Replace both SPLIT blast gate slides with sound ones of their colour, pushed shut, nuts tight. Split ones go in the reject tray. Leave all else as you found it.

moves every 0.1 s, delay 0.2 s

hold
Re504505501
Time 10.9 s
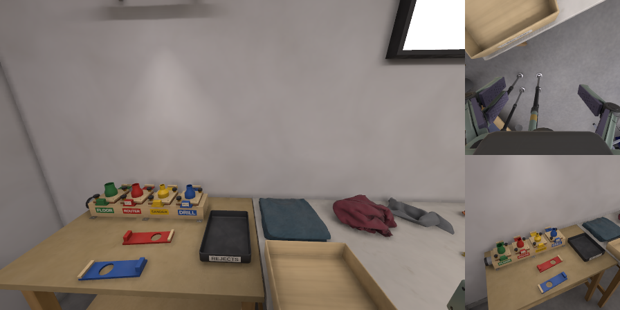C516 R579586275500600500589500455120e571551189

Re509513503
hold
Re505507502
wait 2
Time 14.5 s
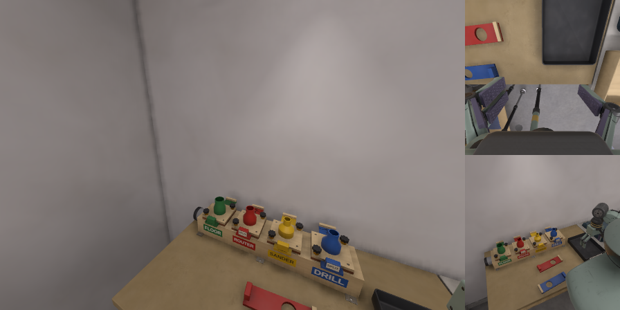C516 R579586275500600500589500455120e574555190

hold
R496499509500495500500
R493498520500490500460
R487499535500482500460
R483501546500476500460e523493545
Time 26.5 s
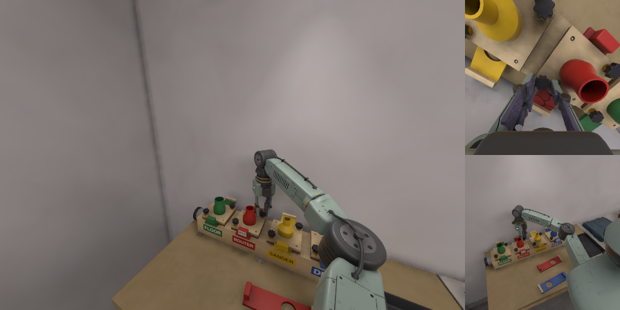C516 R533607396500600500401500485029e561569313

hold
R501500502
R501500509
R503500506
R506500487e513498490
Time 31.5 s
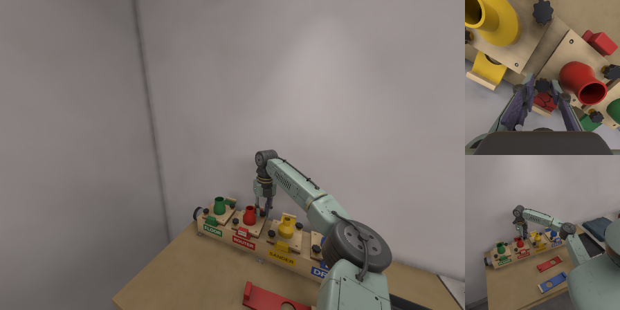C516 R534607395500600500401500489033e562568312

R500500500500556500500
R500501500500555500500e500498500
R500501500500557500500
R500500500500557500500e500494499
R500499500500552500489
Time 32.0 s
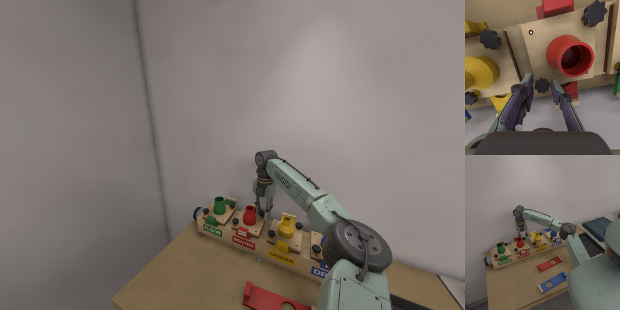C516 R534607395500600500428500570034e562568312

R500499500500536500500
R500500500500513500500
R500500500500482500500
R500500500500457500500e500499499
R500499500500444500500
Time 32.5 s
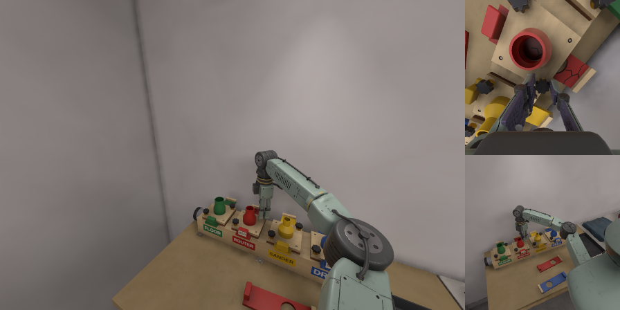C516 R534607395500600500492500600026e562567312

R500499500500442500500
R500499500500442500500e500503501
R500499500500441500500
R500499500500441500500e499500501
R500500500500445500500
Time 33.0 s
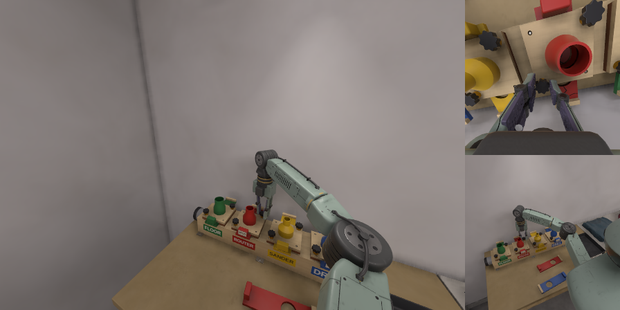C516 R534607395500600500417500556026e562568312

R500499500500464500500
R500499500500486500500
hold
hold
R500491500500500500500
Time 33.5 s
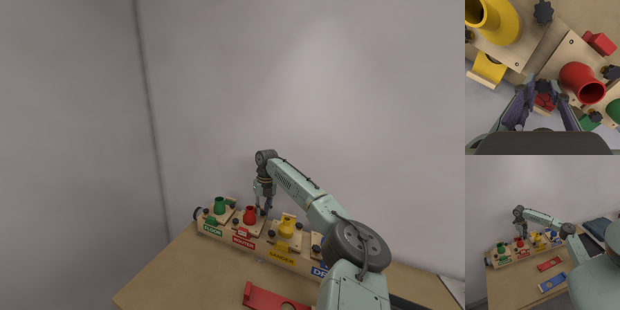C516 R534606395500600500401500486026e562568313

R500479500
R500463500
R499455498500501500500e487474501
R496456492500507500500e491473497
R490464484500516499500
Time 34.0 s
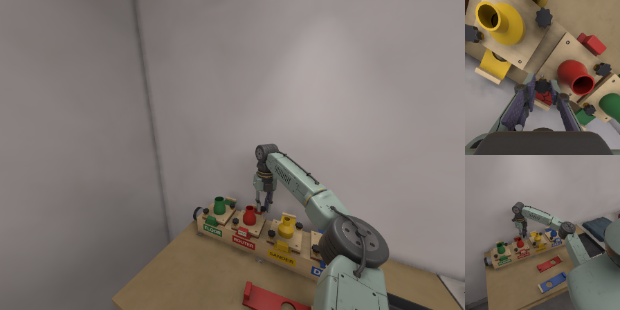C516 R534596395500600500401500486026e558562313

R484481473500528500500
R478499464500537500500e522498482
R475510458499543501500e525499479
R474514455499545501500
R475518457499543501500
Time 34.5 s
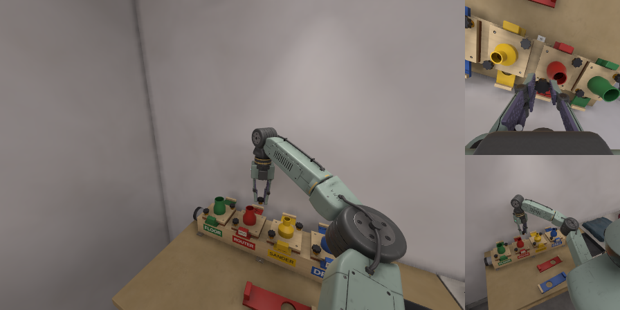C516 R526585383501600501404500529026e565556306

R476523459499541501500e518501482
R478530464499537501500e515501484
R481536468499532501500e513505487
R485543475499525501500e512511491
R489547483499518501500e510516496
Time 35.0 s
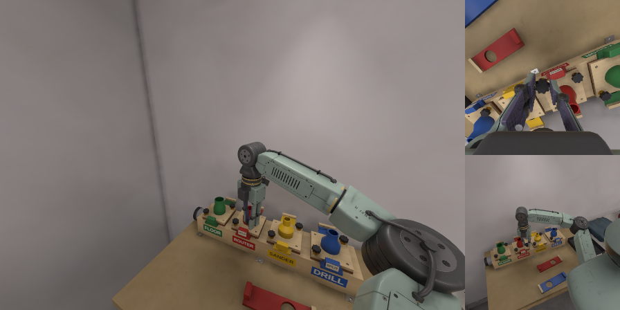C516 R515594364501600501442500581026e572556298

R493550489499511501500e508519499
R496552494500506500500e507522501
R499548498e506523502
R499544499e505521502
R500532500e503515501
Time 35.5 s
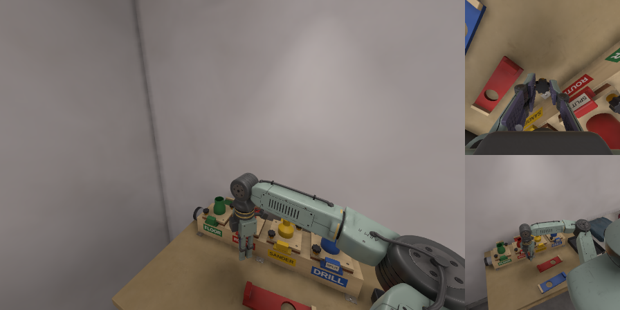C516 R510618356500600500468500595026e577564296

R500518500e502508500
R500507500
hold
hold
R500500500500500501512
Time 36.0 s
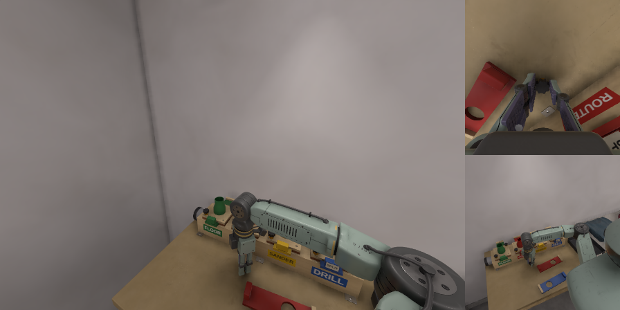C516 R509633355500600500469500595026e578571297

R500499500
R500491500
R500479500
R500464501500503500500e496482499
R500454503499507500500e494474498
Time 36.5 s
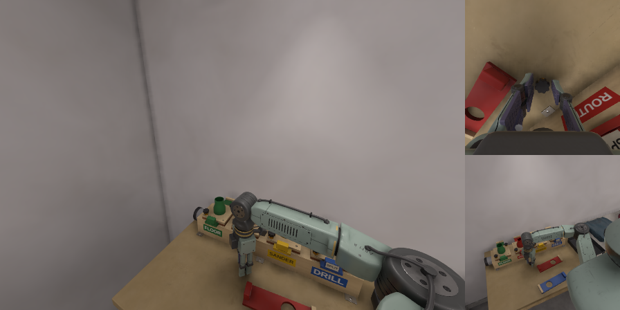C516 R509631355499600500469500595037e578571296

R499451506499517500500e490470500
R498455510500527500500e487471502
R497463514500537499500e485473504
R496471517500544500500e484475505
R496479518500547500500e486488510
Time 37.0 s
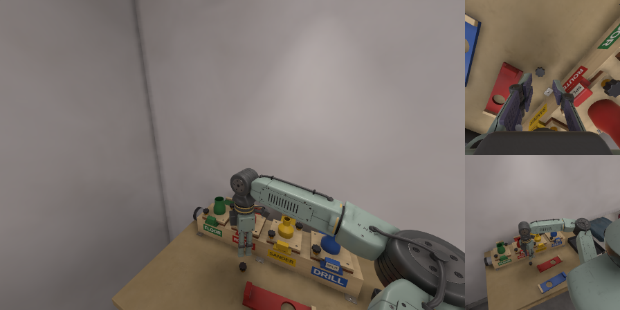C516 R509610358500600500490500600038e575558296

R497484517500548500500e488495511
R497489517500547500500e487493509
R497491517500547500500e487495510
R496493517500547500500e488500512
R496495517500547500500
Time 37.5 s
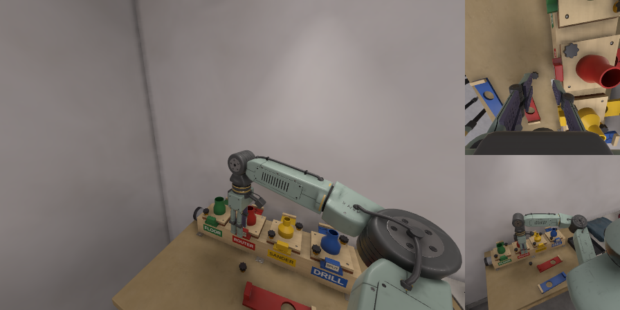C516 R507599366500600500565500576038e567551300

R496497517500546500500
R496496517500547500500e488501511
R496497517500548500500
R497499517500547499500
R497499517501547499500
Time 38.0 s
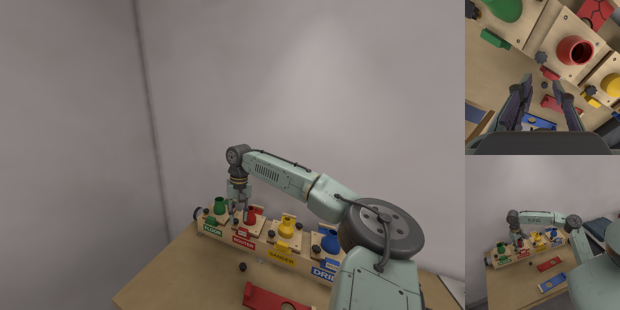C516 R505596375500600499600501502038e561551306

R496499517501546500500
R497500515500539500500e490505509
R498500511500530500500
R499501506500517500500
hold
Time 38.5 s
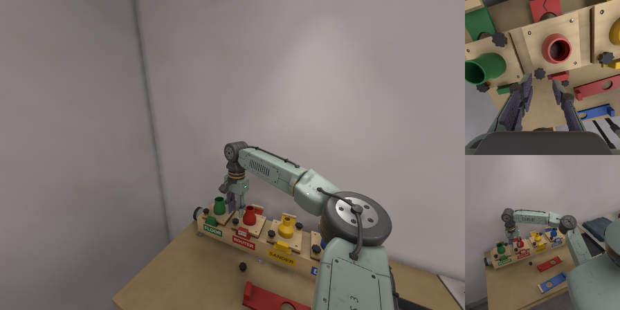C516 R504596384500600500572500430038e554550311

hold
hold
R500506500
R500512500501499500500
R501520500
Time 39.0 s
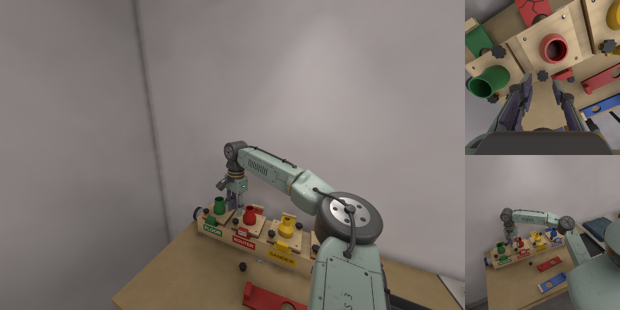C516 R503596385500600500561500420038e554551312

R501523500
R501519500
R500513500
hold
R500502500
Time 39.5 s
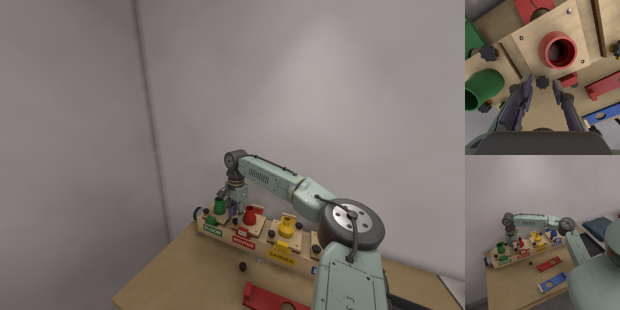C516 R504605385500600500561500421038e556555312

hold
R500500500500500500480
hold
hold
hold
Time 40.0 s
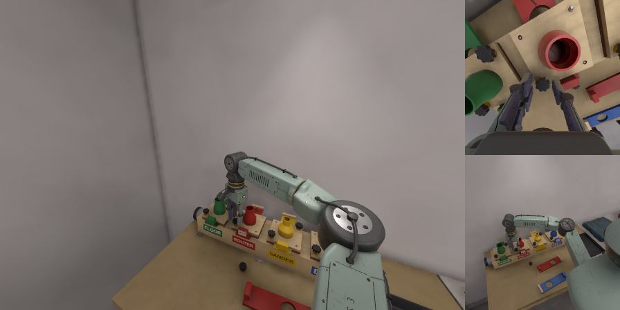C516 R504606385500600500561500421034e556556312

hold
hold
hold
R500500500500500500490
R500500500500488500500e500499500
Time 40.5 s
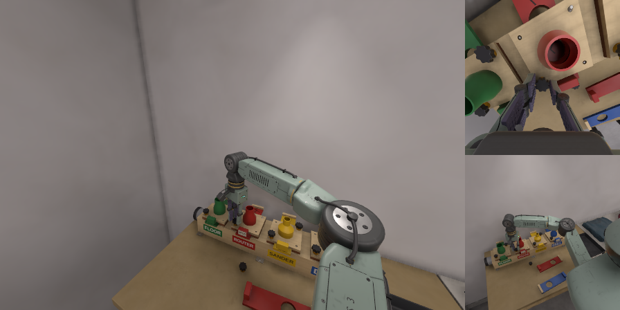C516 R504606385500600500561500421025e556556312

R500500500500466500500
R500500500500448500500e501507502
R500500500500441500500
R500500500500442500500e501509503
R500500500500441500500
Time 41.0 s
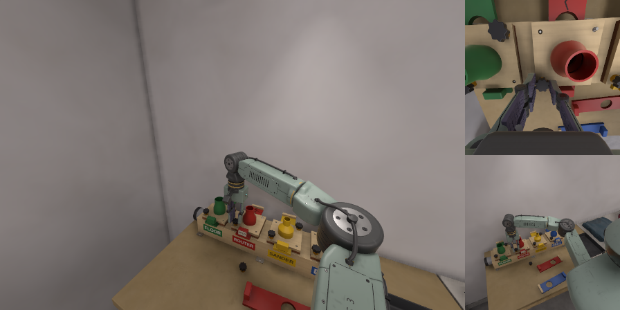C516 R504606385500600500592500461025e557558313

R500500499500454500500
R500500499500476500500
hold
hold
hold
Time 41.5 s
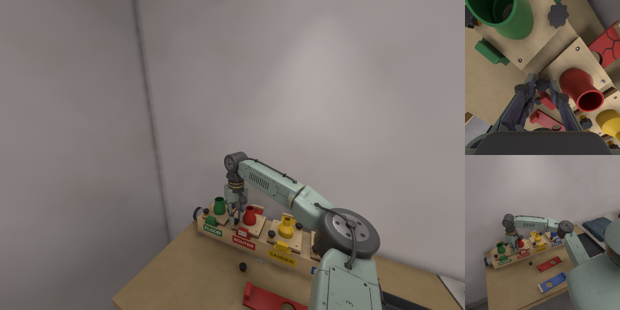C516 R504606385500600500595500532025e557562314

R500500499500500500510
R500500499500500500504
hold
hold
R500499497e502494496
R501499490e507495493
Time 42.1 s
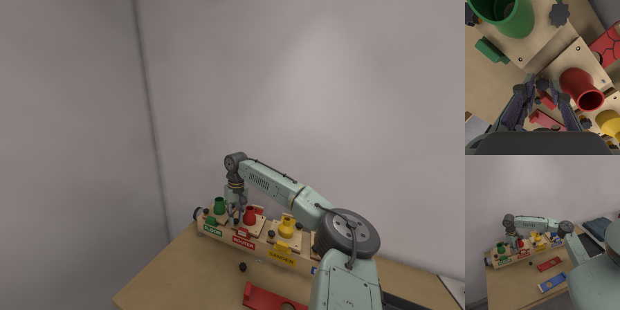C516 R504606385500600500595500533029e557562314

R497499496
R490500516
R490500527500500500500
R498500521
R509500500
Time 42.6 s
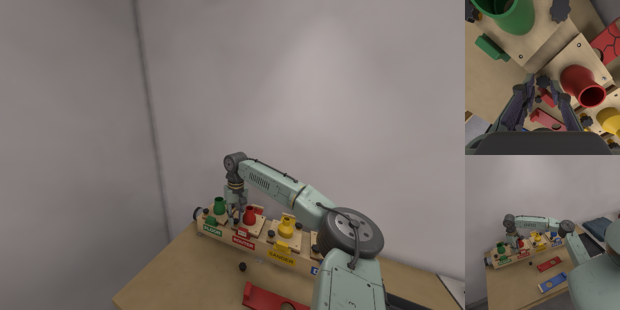C516 R503606386500600500595500532029e556561315

R515500478e524497483
R511500471
R502500479
R492500501
R486500523
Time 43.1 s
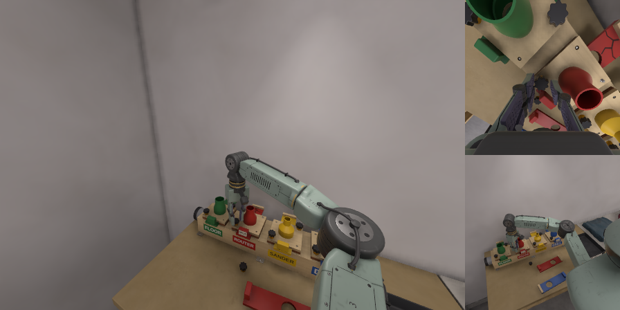C516 R505606384499600501595500532029e559561312

R489500529
R499500520
R510500499e507498495
R515500478e525495482
R511500471
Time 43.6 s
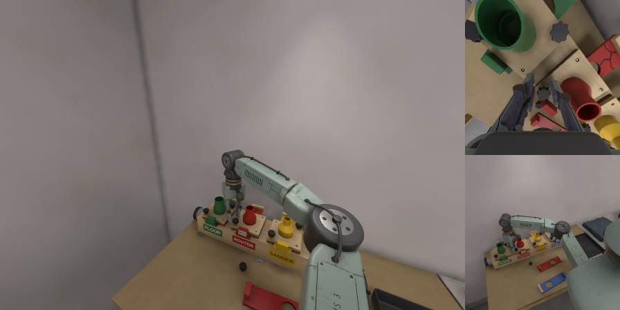C516 R502606390500600500595500532029e552562317

R502500479
R493500500
R486500522
R490500529
R499501519
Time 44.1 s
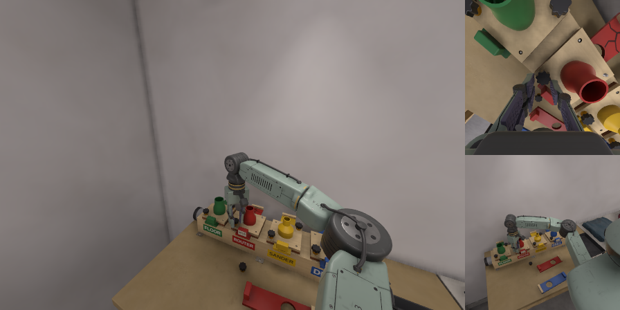C516 R504606383500600501595500532029e559561313

R509501499
R515500478e524496483
R511500471
R502500479
R493500500
